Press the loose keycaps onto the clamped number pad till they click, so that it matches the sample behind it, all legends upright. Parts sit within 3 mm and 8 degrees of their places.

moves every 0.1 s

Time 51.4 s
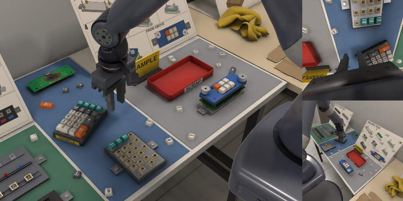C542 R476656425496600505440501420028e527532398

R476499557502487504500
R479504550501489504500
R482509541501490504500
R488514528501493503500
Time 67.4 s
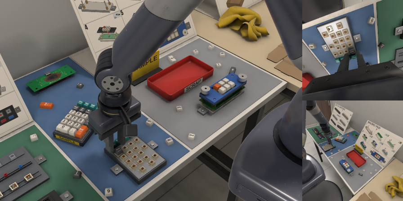C542 R478660390494600505425499433025e525530381

R497499486493500497500
R497505489495500498500
R499508496498500499500
R501509500
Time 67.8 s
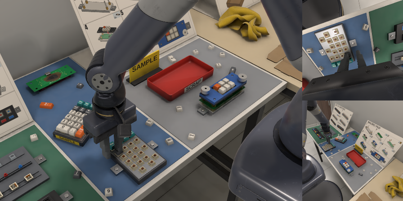C542 R477662386497600497425496434025e523532381

R502510501
hold
hold
R501503501500500500504
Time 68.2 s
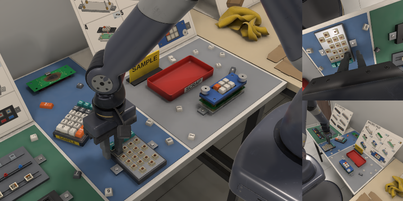C542 R477662386498600498425497434024e523532381

R501496500
R499494500500502501500
R496493500500506501500
R489492497502515501500
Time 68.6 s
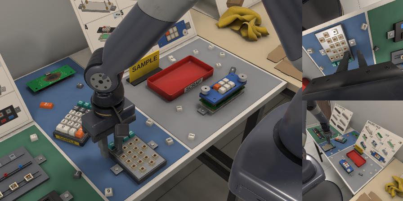C542 R476660385497600498423497437028e524531381

R481490493504524502500
R475491491505531501500
R472495490505535501500
R473502490505534501500
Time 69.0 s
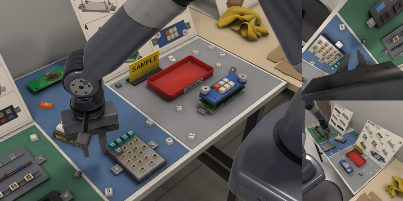C542 R466657382497600506403499475028e521533376

R477508491505529500500
R484512494503520500500
R491513497502513500500
R497510499
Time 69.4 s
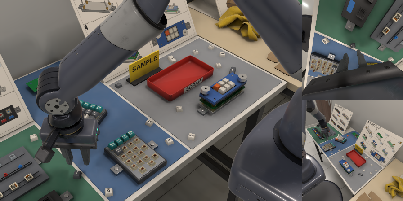C542 R458662379501599512400500508028e514541372

R500505499500502500500
R501501500
R501500500
hold
hold
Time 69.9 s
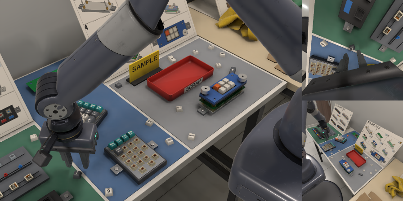C542 R457663379501599512401500510028e513542372

hold
R500503500500499500497
R499508500
R499510499
R499509499500499501497
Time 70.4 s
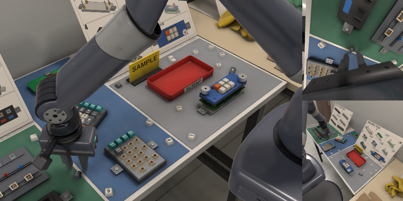C542 R457666378502599512400500509025e511545372

R500506500
R501503501500500500497
hold
R501500500500500500497
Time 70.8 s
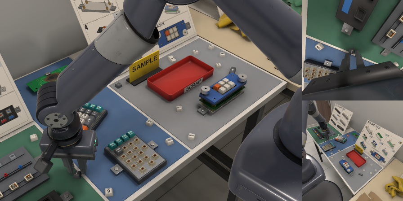C542 R457668378501599512400500509019e511546372

hold
R501500500500500500497
hold
R501499500500500500496
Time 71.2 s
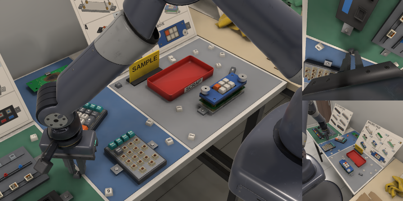C542 R457668378501599512400500509015e510546372

R501497500
R501493501500500501496
R503485502500498500500
R507478504500494500500
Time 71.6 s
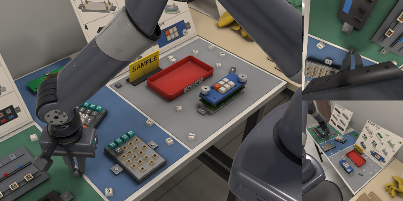C542 R457665379501599512400500507015e512544372

R516475509500486500500
R526477516500478500500
R535484521500469500500
R540492523500464500500
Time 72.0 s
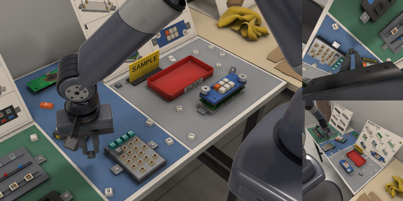C542 R467656385496599512403499475015e522532376

R537497521500467499500
R531499518500472499500
R523501513500480500500
R515502508500488500500
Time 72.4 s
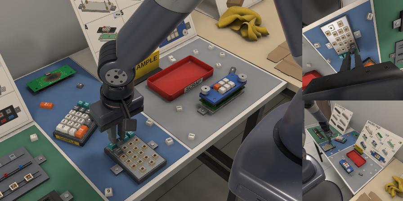C542 R480656392492599510422500438015e529526381

R507505504500494499500
R503506501
R501505500
R501503500
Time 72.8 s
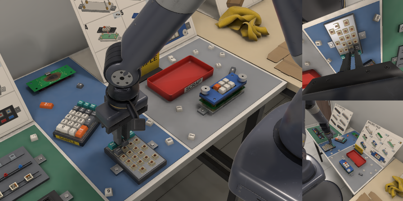C542 R482658393492599509425500434015e528527382

R501501500500500501500
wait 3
R501500501
hold
hold
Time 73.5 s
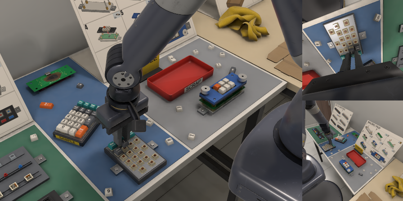C542 R482659393492599509425500434015e528528382

hold
R501502500
R501504500500500499500
R501504501
R501503501
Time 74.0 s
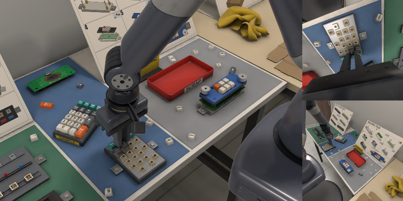C542 R482661393493599509425501434015e527529382

R501503500
R501503500
hold
hold
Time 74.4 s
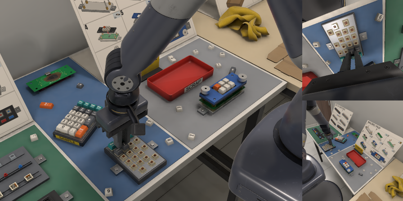C542 R482662393493599509425500434015e526529382

R501500500500500500510
hold
hold
hold
R501500500
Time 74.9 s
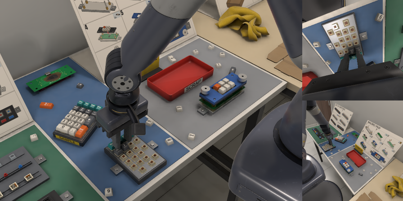C542 R482662393493599509425501434024e526529382

R501497501499500497500
R503494501497500495500
R510495502495500494500
R516498503495500494500
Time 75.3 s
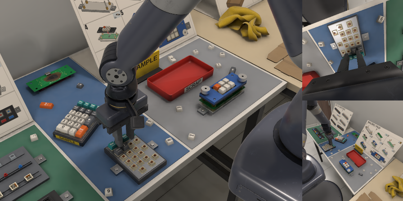C542 R485660394500600504425503434025e526529383

R512504502497500496500
R505508501
R502509501
R501510501
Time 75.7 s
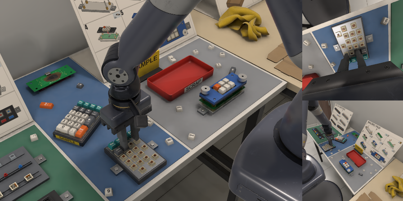C542 R487662394502600502425503433024e526530385

R501510501
hold
hold
R502503501501501499504
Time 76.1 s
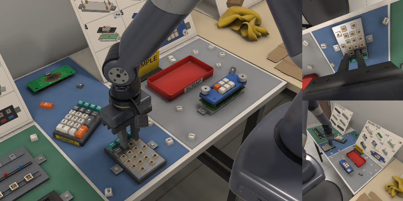C542 R487662394501600502425502433025e526530385

R501497501
R499494503501501499500
R496492507501503500500
R490490519501509501500
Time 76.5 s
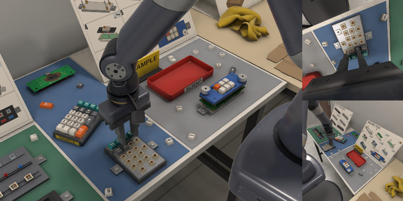C542 R485659397502600503423503437028e527529385

R482489531501515501500
R476491543501521502500
R472494551502524502500
R470497554503526502500
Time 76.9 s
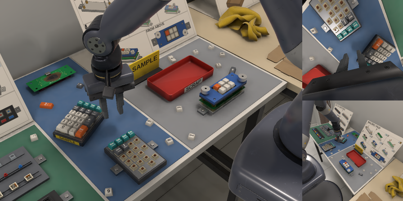C542 R474656416501600504407502465028e525532394

R469499554503526502500
R468500554503527502500
R468500555503527501500
R469500554504526501500
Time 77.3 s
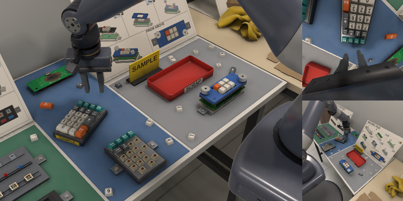C542 R460656440502600507400502505028e519543405

R471500551504525501500
R474504544503522501500
R479509537503518501500
R485514525502512500500
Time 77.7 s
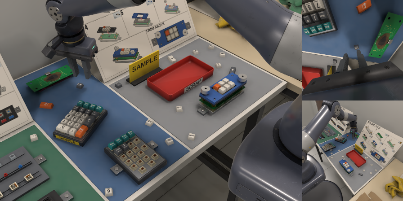C542 R450659458505599510406501535028e513560414

R491515515501507500500
R496512507501504501500
R499506502
hold
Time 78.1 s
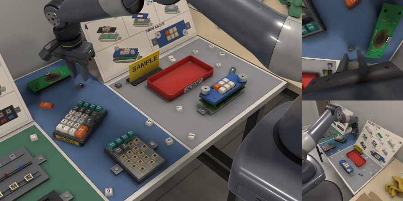C542 R448663461505599511408500540028e510568416

hold
R501499500
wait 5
R501503500500499500497
R501507500500498500500
R501509500500498500497
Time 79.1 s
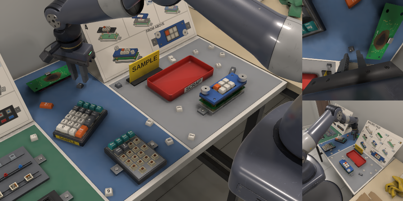C542 R448665461505599511408500538025e510569416

R501508500
R501506500500499500497
R501503500
R501500500500500500497
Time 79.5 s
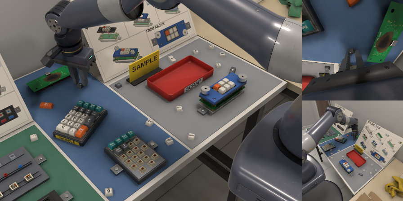C542 R447668461505599511407500537019e510571417

hold
R501499500500500500497
hold
R501499500500500501496
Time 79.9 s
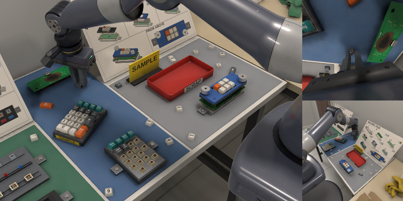C542 R447668461505599511407500537015e509571417

R501497500
R502493499500500500505
R502485498500498500500
R503479496500495500500
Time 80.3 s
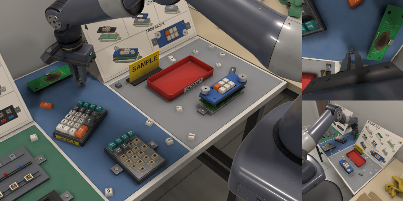C542 R448664460504599511406500535015e510568416

R507477490500488500500
R511478482500479500500
R515484474500469500500
R518492469500462500500
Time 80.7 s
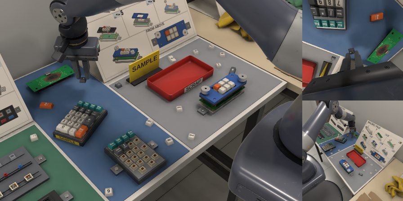C542 R453656452499599512400500498015e514554412

R520497466500459500500
R520498464499459500500
R520499463499458499500
R520499464500458499500
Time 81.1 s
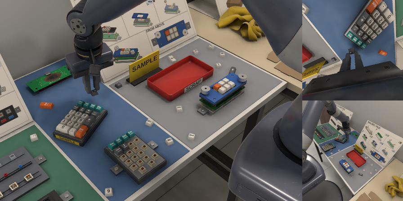C542 R461656436493599510420500440015e520542404

R521499463500458500500
R522499463499458500500
R522499462499458500500
R522499462500457500500
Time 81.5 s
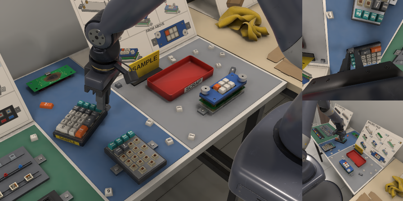C542 R470656420488599504471500404015e525534398

R522499462500457500500
R523499462500458499500
R523499463499460499500
R523499465499461500500
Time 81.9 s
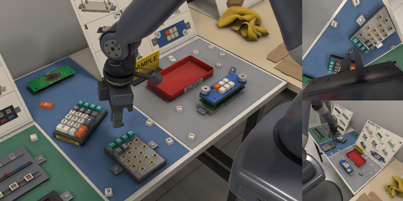C542 R479656403489599496533500405015e529528392

R520499470499466500500
R517499476500472500500
R511500484500481500500
R507502491500489500500
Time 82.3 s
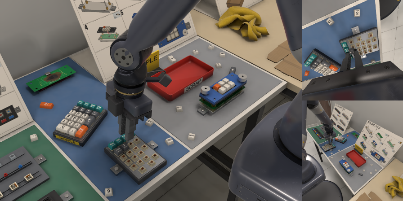C542 R485656394490599493564500423015e532525388

R504505496500495500500
R502507499
R501506500
hold
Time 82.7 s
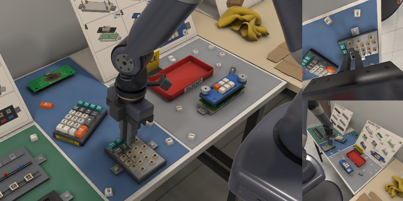C542 R485659393491599492566500425015e530527387

R501500500
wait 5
R501503500499499500500
R501506500
R501506500500499500500
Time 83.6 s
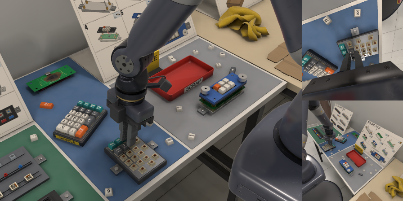C542 R485661393491599491567500426015e529528388

R501504500
R501503500
hold
R501502501
hold
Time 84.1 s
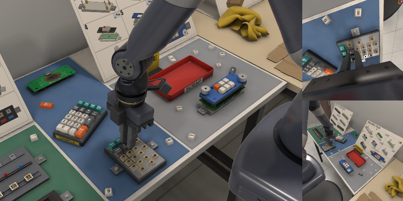C542 R485662393491599492568500426015e528529388

hold
R501501500500500500510
hold
hold
R499502502
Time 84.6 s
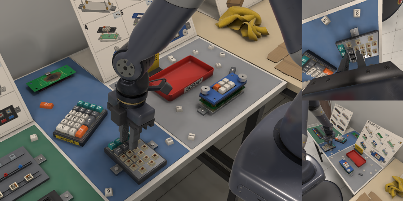C542 R486662392491599492567500426024e528528388

R499501502500500500500
R499497501501500497500
R501493501503500494500
R509495499504500493500
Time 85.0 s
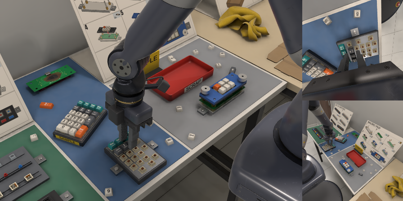C542 R486660393496600494567498426025e528528387

R516498497504500493500
R513504497
R505508499
R501510500
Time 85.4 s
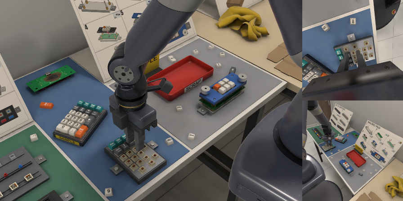C542 R490662392502600497567497426025e527529385

R501510500
R501510500
hold
hold
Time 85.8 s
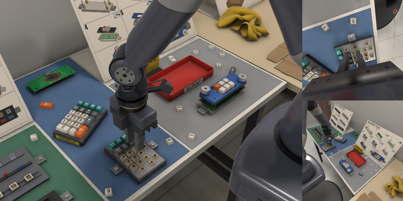C542 R490662392501600498567498426024e527529385

hold
hold
R501503500499500499504
R501497500
R500494504
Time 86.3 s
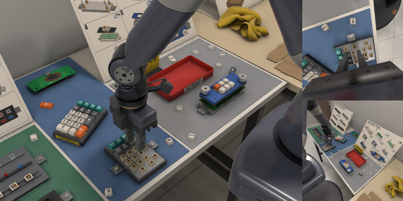C542 R490661392502600498567497426028e527528385

R498492510499500500500
R495490523499500501500
R491488537499500502500
R489491550498500502500
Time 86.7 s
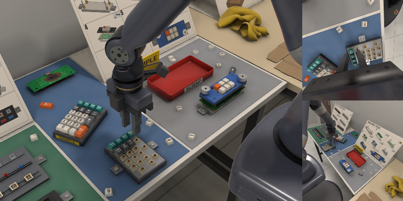C542 R487657404500600496567497426028e530527390

R486495559498501503500
R485498563499501503500
R485499563499500503500
R485499564499501504500
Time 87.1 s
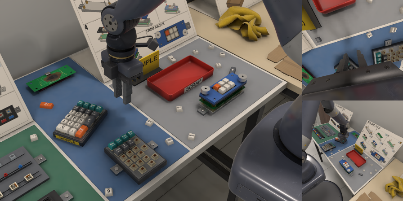C542 R480656431496600493567498426028e530532405

R485500563499501504500
R487504553499500503500
R489509545
R493514531500501502500
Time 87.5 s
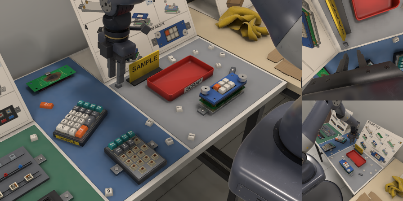C542 R475659454492599492566499425028e528542418

R496516519
R499512509
R500506503
R501502500
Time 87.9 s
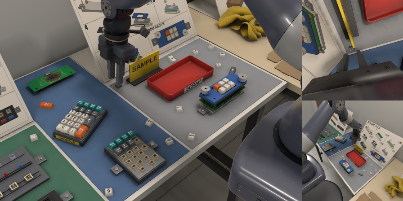C542 R474663457491599492566500425028e526548422

hold
hold
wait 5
R501503500500499500497
R500507499500498500500
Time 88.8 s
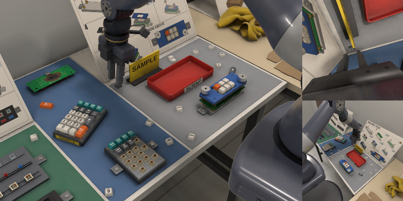C542 R474664457491599492566500425026e526548422

R500510499500498500497
R501509499
R502506500500499501497
R501503500
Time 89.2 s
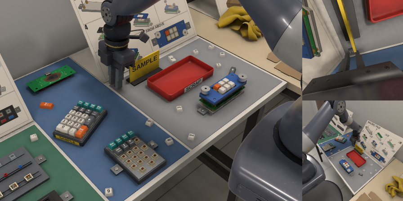C542 R474668457491599492568500427020e525550423

R501501500500500500497
hold
R501499499500500500497
hold
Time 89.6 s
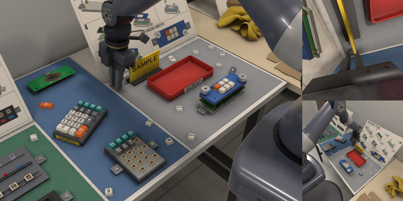C542 R474668457491599491568500427016e525551423

hold
hold
R501497500500500500496
R501493500500501500500
R501483499500503500505
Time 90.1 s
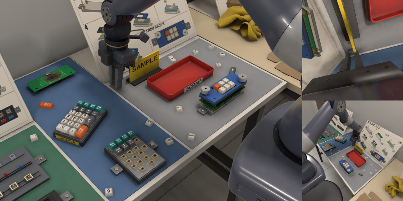C542 R474667457491599492568500426015e525550423

R502474497500506500500
R503466491500514500500
R503463485500524500500
R505468480500533500500
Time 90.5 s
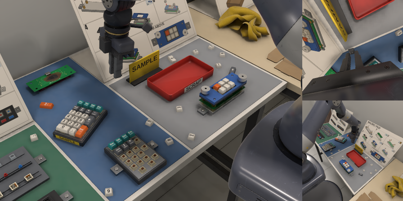C542 R475654453489599494550500414015e530540417

R506476476500539500500
R507486475500543500500
R508494474500544500500
R509498475500543500500
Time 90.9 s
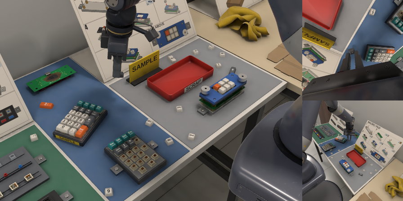C542 R477647443488599502490500400015e534530408

R509499475500543500500
R510499474499543500500
R511499474499543500500
R511499473500544500500
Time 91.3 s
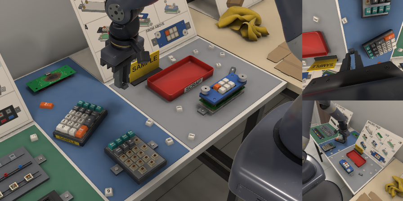C542 R481647432491599508432500427015e536526400

R511499473500544500500
R512500473500544500500
R512500472500545500500
R512499472500544500500
